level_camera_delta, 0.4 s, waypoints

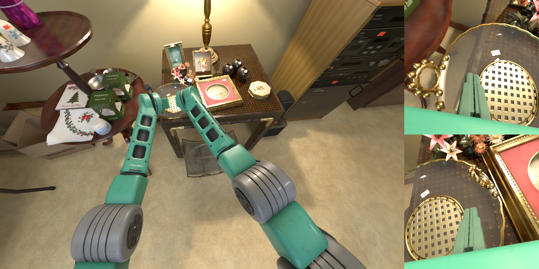R -81 566 519, -13 74 66, 98 0 19, 0. L -224 567 490, -13 75 65, 98 0 20, 0. Base. Camera 574, 0 88 48, 100 0 0

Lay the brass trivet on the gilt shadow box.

R496489498500500500501 L504489500500500500500 B500500500
